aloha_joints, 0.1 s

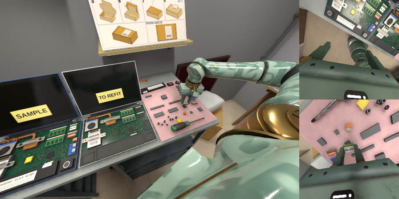R joints 99 94 -102 121 -125 95 32, 347 -450 49, 0 0 -100, 54 84 0, 29. L joints 137 61 -103 117 158 -124 99, 401 283 272, 0 0 -100, 0 -100 0, 110. Torso joints 290. Base. Head -36 46. Camera 150 -47 477, 56 -41 -72, -59 -81 0
[2.388, 1.070, -1.805, 2.043, 2.756, -2.160, 1.726, 1.00, 1.720, 1.646, -1.773, 2.120, -2.186, 1.660, 0.554, 0.27, 0.290, 0.000, 0.000, 0.000, -0.627, 0.803]

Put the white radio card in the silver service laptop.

[2.388, 1.070, -1.805, 2.043, 2.756, -2.159, 1.726, 1.00, 1.716, 1.583, -1.719, 2.138, -2.187, 1.718, 0.291, 0.16, 0.290, 0.000, 0.000, 0.000, -0.624, 0.803]
